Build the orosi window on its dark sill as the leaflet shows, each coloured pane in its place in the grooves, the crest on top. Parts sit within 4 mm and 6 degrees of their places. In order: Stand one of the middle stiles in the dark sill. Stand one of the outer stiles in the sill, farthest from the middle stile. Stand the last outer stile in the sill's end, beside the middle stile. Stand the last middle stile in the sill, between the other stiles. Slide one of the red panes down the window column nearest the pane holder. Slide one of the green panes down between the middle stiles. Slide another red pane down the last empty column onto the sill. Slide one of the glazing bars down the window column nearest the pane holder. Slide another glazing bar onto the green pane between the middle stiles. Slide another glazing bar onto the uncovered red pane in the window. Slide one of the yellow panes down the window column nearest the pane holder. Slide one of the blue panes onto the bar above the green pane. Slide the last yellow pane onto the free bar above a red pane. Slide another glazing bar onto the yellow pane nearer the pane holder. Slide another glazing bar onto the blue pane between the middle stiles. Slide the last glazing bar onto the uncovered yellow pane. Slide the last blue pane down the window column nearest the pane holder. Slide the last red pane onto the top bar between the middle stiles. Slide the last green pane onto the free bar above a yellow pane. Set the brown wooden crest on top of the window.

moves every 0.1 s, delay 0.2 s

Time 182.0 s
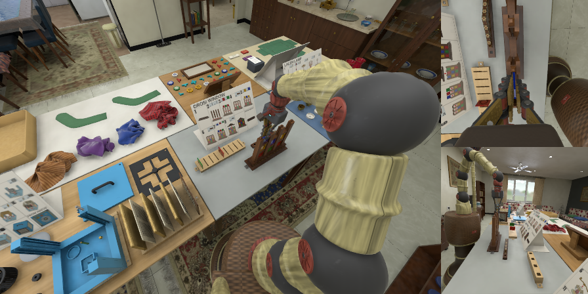C554 R557659385500600501553501415003e550542303

R501501502500500500510
hold
hold
hold
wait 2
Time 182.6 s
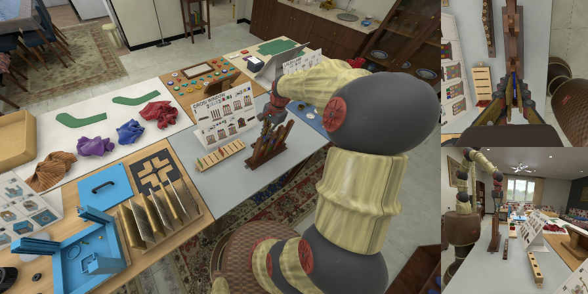C554 R557659386500600501553501415011e550542303

R501496502
R501489502
R500479502
R498471503500498500500
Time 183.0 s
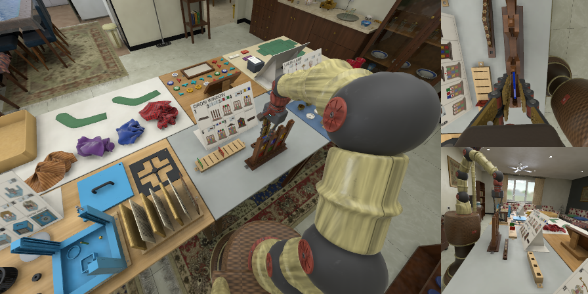C554 R557658385500600501553501415016e550542303

R489473508500491500500
R475485514499480500500
R461505517499469500500
R452521517499462500500
